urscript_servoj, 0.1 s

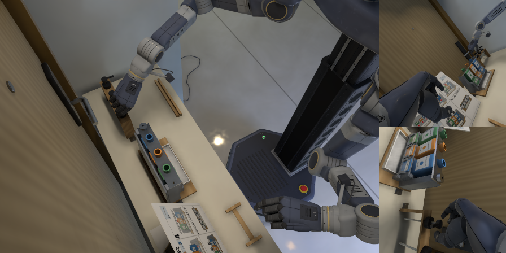R joints 56 71 -89 81 59 -40 -35, 643 -293 169, 46 -36 -81, 61 79 0, 21, tips 15 22 124, 15 72 125, 6 44 75, -10 40 66, -21 39 60. L joints 21 17 27 112 68 -103 -55, 438 263 252, 44 -37 -82, -62 53 -58, 26, tips 15 -18 125, 15 -76 125, 6 -43 74, -10 -40 66, -21 -39 60. Torso joints 630. Base. Camera 707 345 1058, -23 -44 -87, -87 49 -1
servoj([0.9858, 1.2338, -1.5484, 1.4081, 1.0330, -0.6908, -0.6105]) # right
rq_move(198) # right
set_thumb([0.015, 0.022, 0.124]) # right
set_index([0.015, 0.072, 0.125]) # right
set_middle([0.006, 0.044, 0.075]) # right
set_ring([-0.010, 0.040, 0.066]) # right
set_little([-0.021, 0.039, 0.060]) # right
servoj([0.3723, 0.2971, 0.4689, 1.9635, 1.1838, -1.7952, -0.9573]) # left
rq_move(186) # left
set_thumb([0.015, -0.018, 0.125]) # left
set_index([0.015, -0.076, 0.125]) # left
set_middle([0.006, -0.043, 0.074]) # left
set_ring([-0.010, -0.040, 0.066]) # left
set_little([-0.021, -0.039, 0.060]) # left
set_torso([0.630])
set_base([0.000, 0.000, 0.0000])

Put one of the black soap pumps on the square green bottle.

servoj([0.9853, 1.2298, -1.5574, 1.4018, 1.0295, -0.6793, -0.6097]) # right
rq_move(199) # right
set_thumb([0.015, 0.021, 0.124]) # right
set_middle([0.006, 0.044, 0.074]) # right
rq_move(185) # left
set_thumb([0.015, -0.019, 0.125]) # left
set_index([0.015, -0.075, 0.125]) # left
set_little([-0.021, -0.038, 0.059]) # left
set_base([0.000, 0.000, -0.0001])
